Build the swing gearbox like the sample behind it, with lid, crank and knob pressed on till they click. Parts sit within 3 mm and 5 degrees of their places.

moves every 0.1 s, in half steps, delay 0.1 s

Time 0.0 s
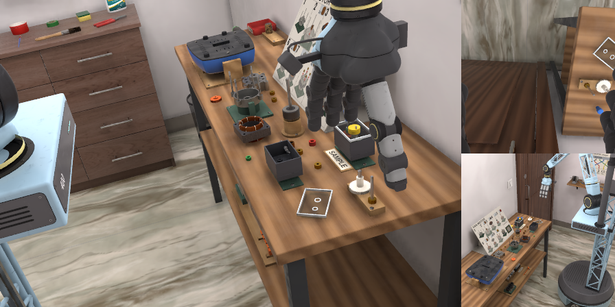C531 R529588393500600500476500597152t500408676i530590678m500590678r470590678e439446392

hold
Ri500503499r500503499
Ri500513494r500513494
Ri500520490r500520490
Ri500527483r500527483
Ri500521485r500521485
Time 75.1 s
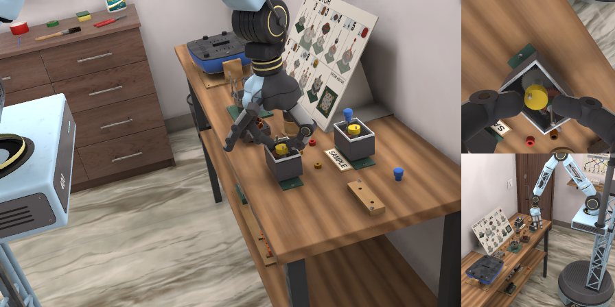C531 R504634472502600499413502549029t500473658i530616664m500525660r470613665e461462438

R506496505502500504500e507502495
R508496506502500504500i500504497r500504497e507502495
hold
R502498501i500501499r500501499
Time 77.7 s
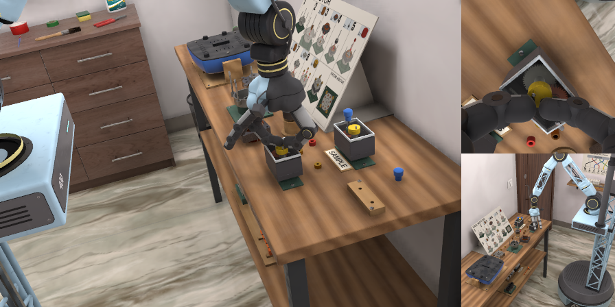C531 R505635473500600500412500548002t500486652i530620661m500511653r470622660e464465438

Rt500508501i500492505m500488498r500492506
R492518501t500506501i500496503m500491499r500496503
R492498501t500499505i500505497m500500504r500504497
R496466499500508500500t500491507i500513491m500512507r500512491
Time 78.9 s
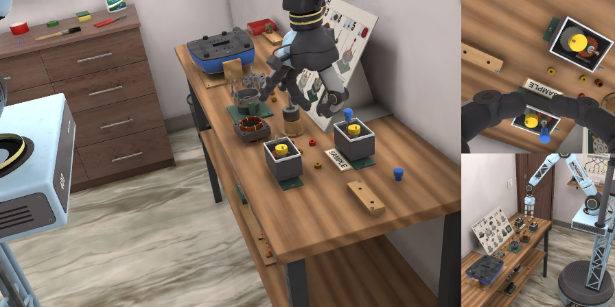C531 R525613467500600500443500582023t500476658i530624657m500522660r470625657e457458430

R607500469500548500500
R604508469500548500500
R600522471500548497500
R582548477500548497500
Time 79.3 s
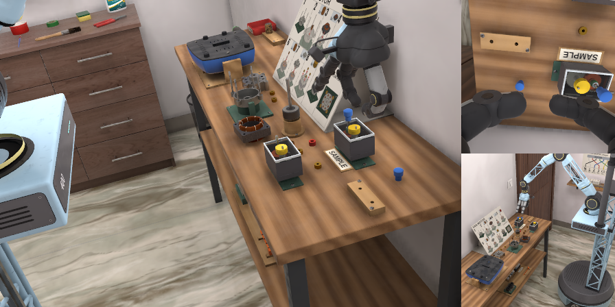C531 R548613461499600500476499597023t500476658i530624657m500522660r470625657e468466432

R558578483500548497500
R535594490500544497500
R517588496500538497500
R504568498500528497500
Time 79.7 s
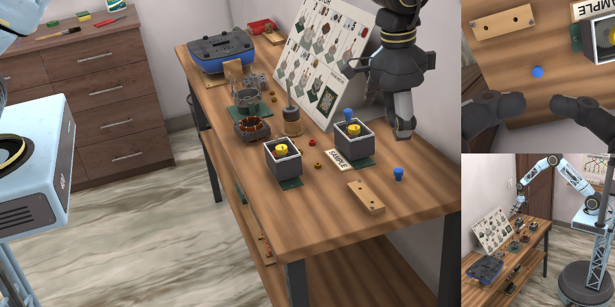C531 R561624457499600500506500600023t500476658i530624657m500522660r470625657e479479436

R500546500500520497500
R500528500501512498500
R499514502500506500500
R497508500500502500500
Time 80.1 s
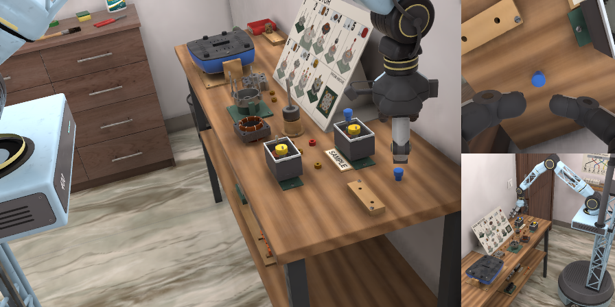C531 R562638457500600500526500596023t500476658i530624657m500522660r470625657e483485439

hold
hold
hold
R500522500
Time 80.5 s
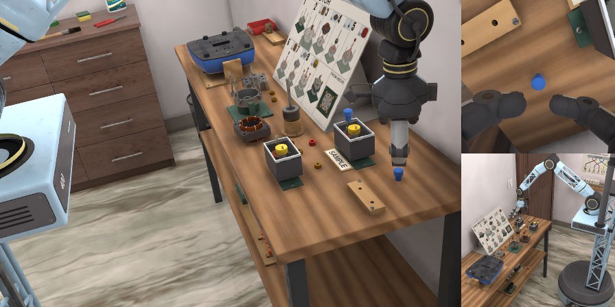C531 R562639457500600500527500596023t500476658i530624657m500522660r470625657e484486439

R499544502
R497550500
R497536500
R500522500e505512509
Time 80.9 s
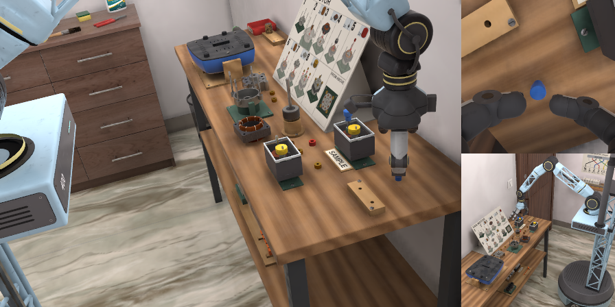C531 R562645457500600500527500596023t500476658i530624657m500522660r470625657e486490440

R500514500
R500508500
hold
hold
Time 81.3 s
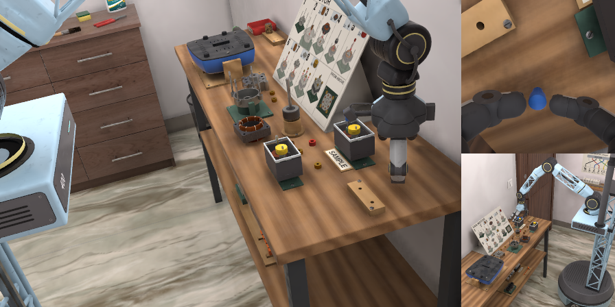C531 R561649457500600500527500596023t500476658i530624657m500522660r470625657e488492441

hold
hold
R501500498
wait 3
Rt500505500m500496500
Rt500507500m500495500
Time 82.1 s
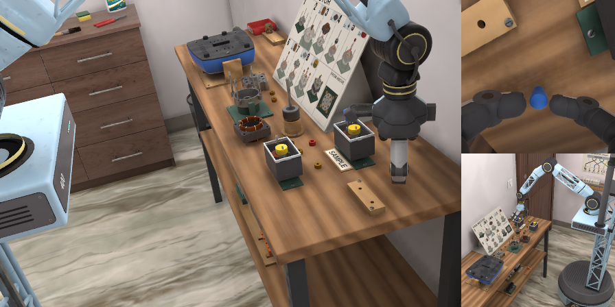C531 R562649456500600500527500596023t500476658i530624657m500522660r470625657e488493441

Rt500506500m500495500
Rt500504500m500495500
Rt500498500m500499500
Rt500500499i500499501m500497498r500499501
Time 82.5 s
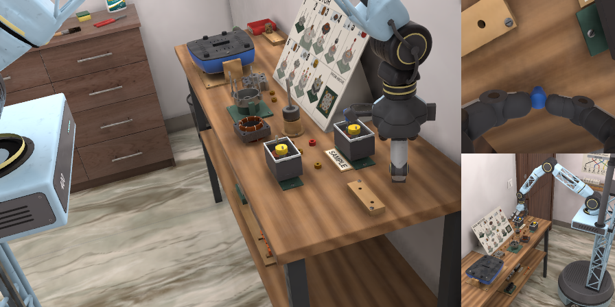C531 R562649456500600500527500596013t500481658i530624657m500517661r470625657e488492441

Rt500501498i500493506m500495497r500495504
Rr500492506
R500488500501502498500t500503498i500492506m500495498r500493506
R500468500501508498500i500492506r500492506
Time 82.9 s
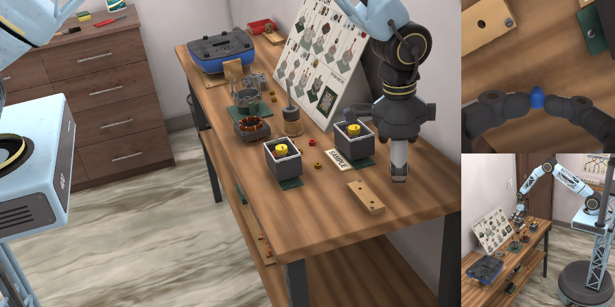C531 R562649456500600500527500596012t500480658i530619662m500516659r470618662e488492441

R494440501500516500500i500492506r500492506
R489418504500526500500i500492505m500495498r500492506
R477406509500534500500i500492505r500492505
R460404514499538502500i500492505r500493504
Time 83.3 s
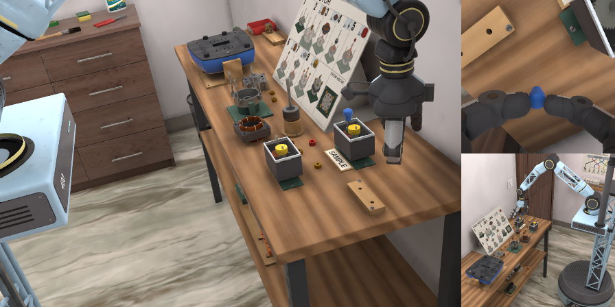C531 R560636457501600501541499591012t500480658i530608669m500516660r470610669e482485441

R442414522499538502500t500504499i500492505r500496502
R427430528499538502500i500493503r500495503
R413450532502538501500t500504498i500496502r500494503
R405468536502538501500i500497501
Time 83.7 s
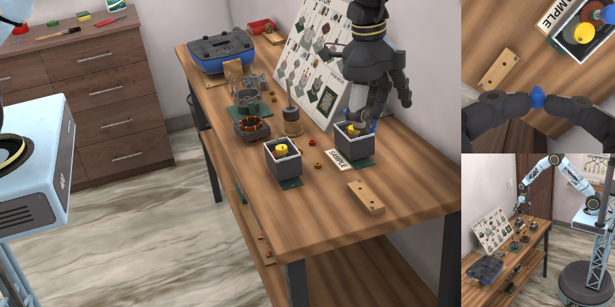C531 R547619462501600500565499576012t500481658i530599675m500516660r470603673e468470445

R401482537499538502500i500496502
R400494539499538502500r500497501e433468540
R397502539500538503500
R398506538500538503500r500497501
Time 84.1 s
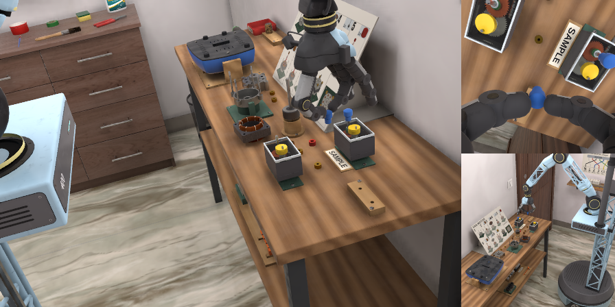C531 R527616470501600500583499555012t500481658i530595676m500516660r470597675e453461451

R405510536499536502500
R412518533500532500500
R430524528502526501500
R455524517500520503500
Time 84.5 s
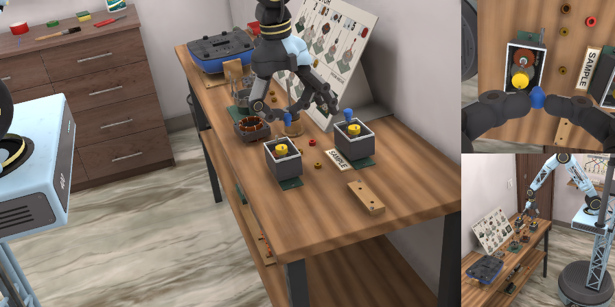C531 R507619477501600500594499533012t500481658i530595676m500516660r470595676e441457458

R478522508500512503500
R490516502500506500500
R497510500500504500500
hold
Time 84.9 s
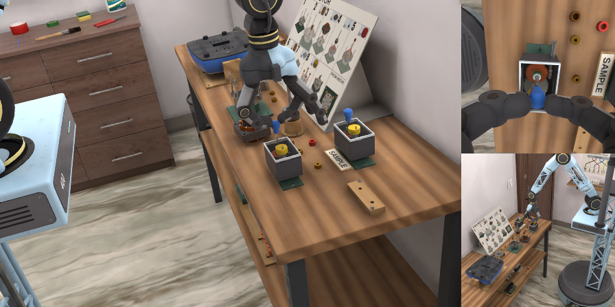C531 R503623479500600500597500524012t500481658i530595677m500516660r470595676e440458461

hold
hold
hold
R500502500501500498500
R499506502501500496500
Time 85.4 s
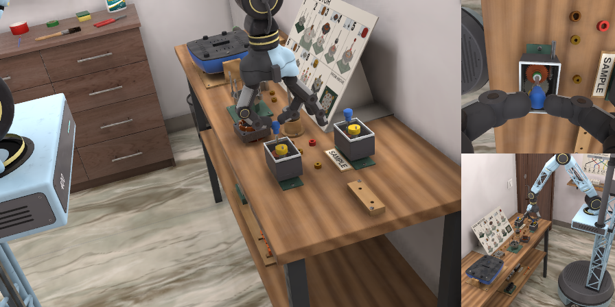C531 R503623479500600500597500524012t500481658i530595677m500516660r470595676e440458461

R497510500
R499512502
R500512500
R500510500
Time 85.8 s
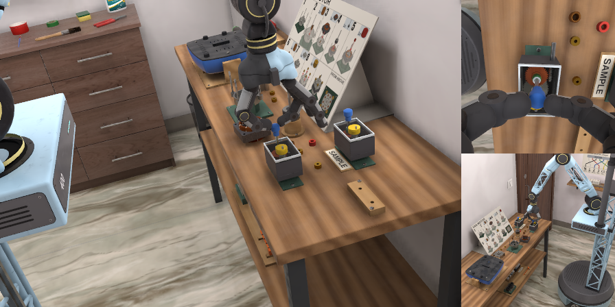C531 R502625479502600500597498524012t500481658i530595677m500516660r470595676e441459462

R498508499
hold
hold
R500500500
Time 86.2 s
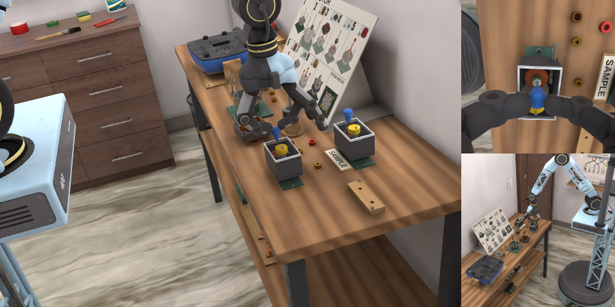C531 R502627479502600500597498524012t500481658i530595677m500516660r470595676e442459462

hold
Rt500502499m500497499
Rt500501500m500499500
Rt500499500m500501500
hold
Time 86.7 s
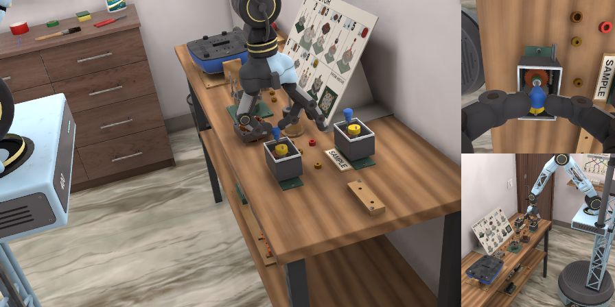C531 R502627479502600500597498524012t500481658i530595677m500516660r470595676e442459462

Rt500498500m500502500
Rt500496500i500512493m500505500r500512494
Ri500517491r500520489
Ri500523486r500520488
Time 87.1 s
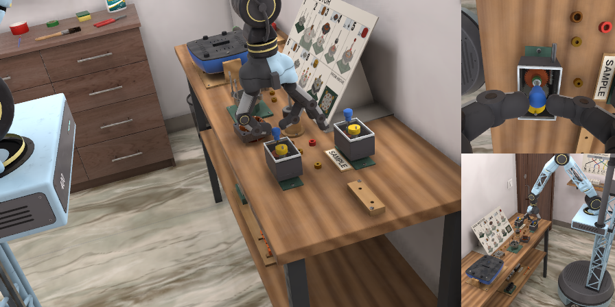C531 R502627479502600500597498524018t500478658i530601673m500519660r470601673e442459462

Ri500516489r500516489
Ri500509492r500511491
R500496500i500505496r500507494
R500490500500498503500r500503497
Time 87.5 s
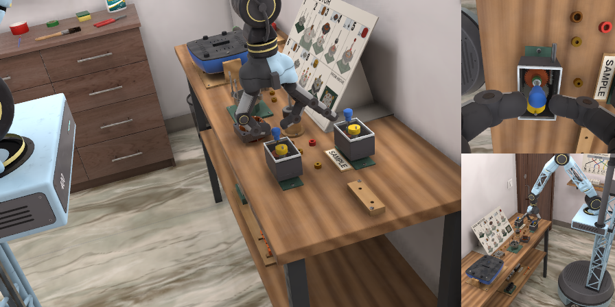C531 R502627479502600500597498524022t500477658i530618663m500521660r470621660e442459462

R498490499i500508493r500505496
Ri500505496
R500498500i500503497
Rr500501499
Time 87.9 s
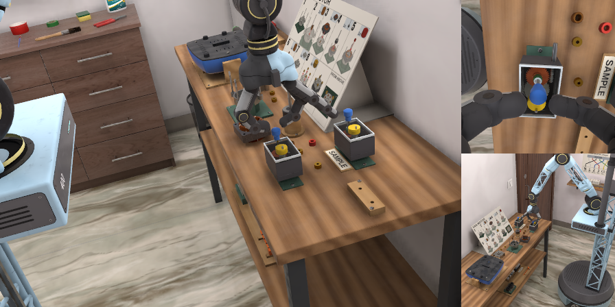C531 R502625479501600501597499525022t500476658i530624658m500521660r470624657e442459461

hold
Rt500504500m500496500
Rt500505500m500495500
Rt500505500m500495500
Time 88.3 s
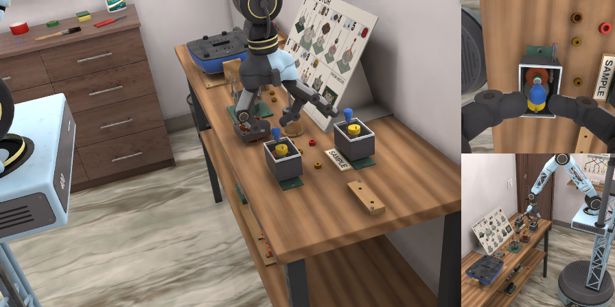C531 R502625479501600501597499525018t500478658i530624657m500520660r470625657e441459461

Rt500504500m500495500
Rt500503500m500496500
Rt500503500
Rt500503498i500498502m500494497r500498502
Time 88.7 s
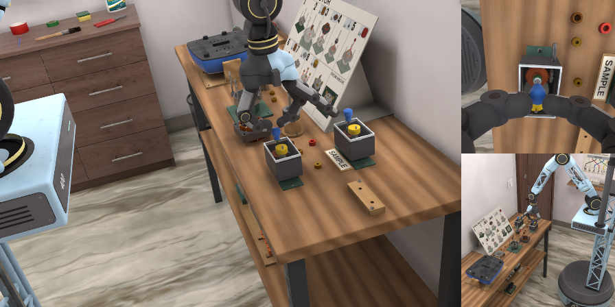C531 R502625479501600501597499525008t500482658i530624657m500514660r470625657e441459461

Rt500500499i500501500m500499500r500500499
R500504500t500501499i500501500m500498499r500499500
R500514500t500501501m500502501r500501499
R500520500r500503497
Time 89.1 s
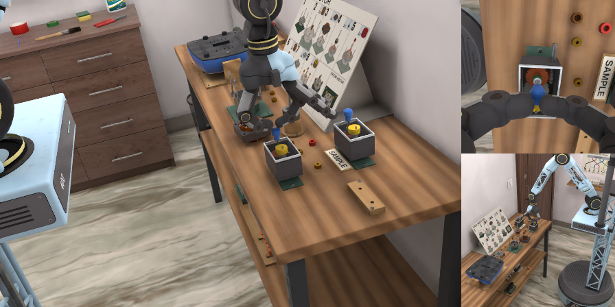C531 R502626479501600501597499525004t500484657i530624657m500511659r470620661e442459461

R500524500r500503497
R500532500t500498502r500504497
R501536498t500500501i500497503m500496500r500502498
R500538500t500504500i500493506m500491498r500499501
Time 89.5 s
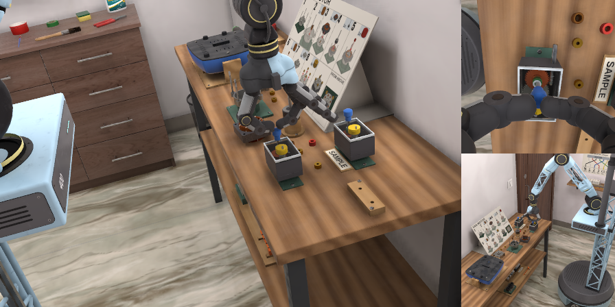C531 R502627479501600501597499525003t500486654i530624657m500512656r470622660e443460462

R498536499t500509498i500493506m500483494r500493505
Rt500511498i500492506m500480492r500492506
Rt500511499i500492506r500492506
Rt500509500i500492506m500484495r500492505
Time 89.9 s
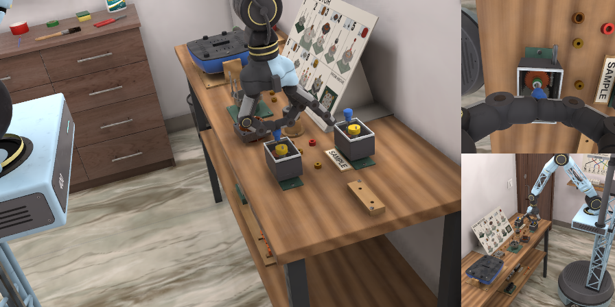C531 R502628479501600501597499525000t500489650i530617663m500507651r470616664e444461462

R498516499t500506501i500496503m500487497r500495503
R497494497t500494505i500504497m500502503r500504497
R494460495t500482508i500512491m500520507r500512491
R488418493t500479504i500513490m500527506r500513491
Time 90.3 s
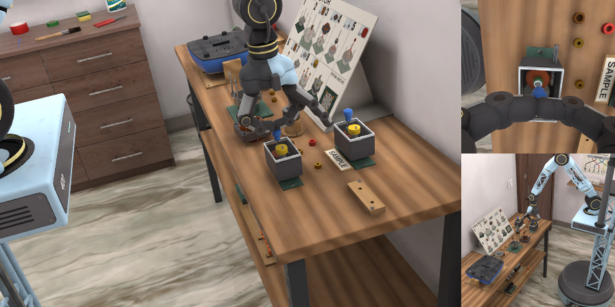C531 R502627479501600501597499525000t500488653i530612667m500506654r470611668e443460462

R484394492t500481503r500510492e426446464
R484398492
R487424494r500502498
R492452494
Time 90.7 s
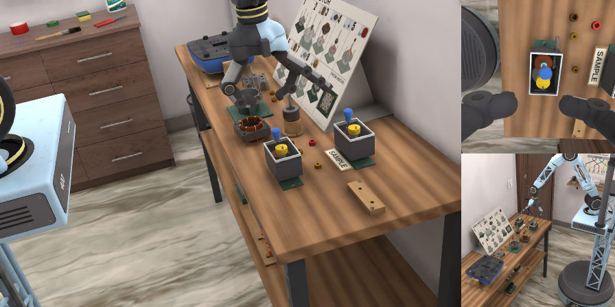C531 R499607477501600501597499525043t500466657i530624658m500532660r470624657e429450454

R495478496i500501499
R498498499499500502500
R498506499
hold
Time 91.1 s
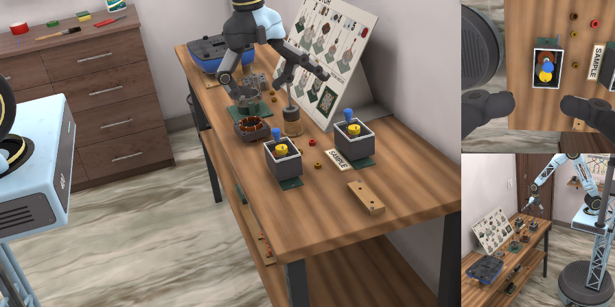C531 R498603477500600501597499525045t500464658i530623658m500533660r470625657e425447451

Ri500502498
R500500500
hold
hold
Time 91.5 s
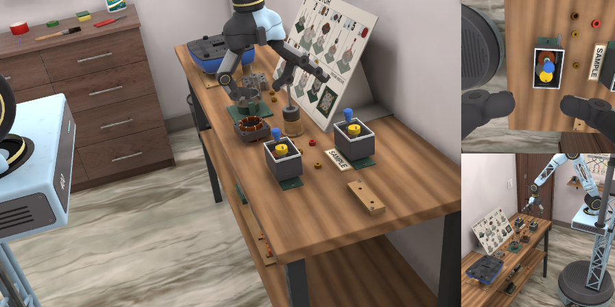C531 R498603477500600500597500525046t500464658i530623659m500533660r470625657e425447451

hold
hold
hold
hold
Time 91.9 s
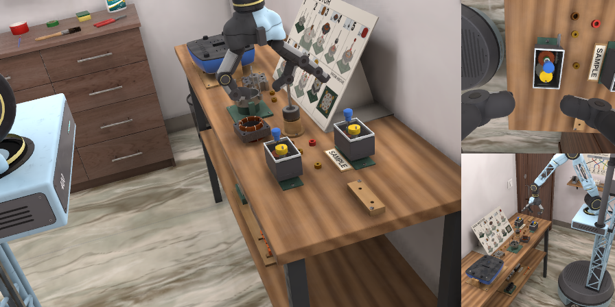C531 R498603477500600500597500525046t500464658i530623659m500533660r470625657e425447451

R500500500
done
